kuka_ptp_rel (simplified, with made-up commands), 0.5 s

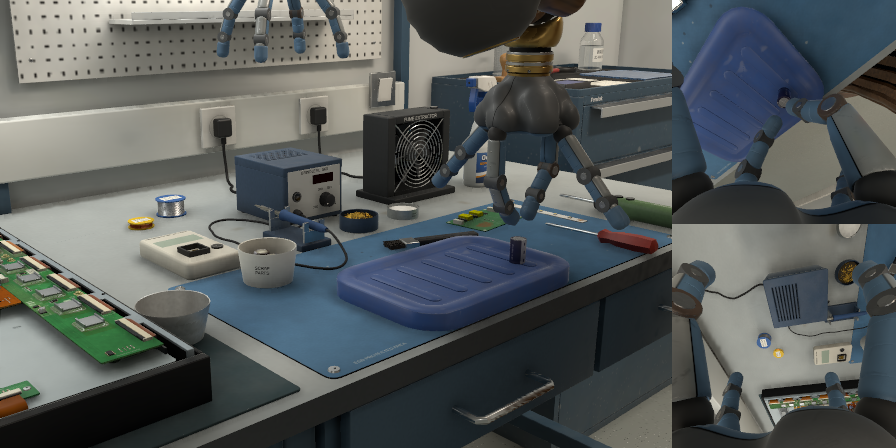R joints 52 90 -81 88 90 -99 -44, 746 -360 1090, 0 0 -100, 17 99 0, 195, tips 0 -110 179, 109 0 179, 0 109 179, -109 0 179. L joints 26 75 -103 136 70 -92 156, 376 -7 897, 0 0 -100, -71 -70 0, 14, tips 0 17 179, 146 0 158, 0 -17 179, -145 0 159. Torso joints 331. Camera 544 1024 1168, 8 -96 -27, -100 -8 -1

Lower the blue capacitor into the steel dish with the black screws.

L: PTP_REL {A1 0.38, A2 -1.56, A3 -2.67, A4 -1.25, A5 -2.97, A6 1.08, A7 -0.86}
L: GRIP(18.7)
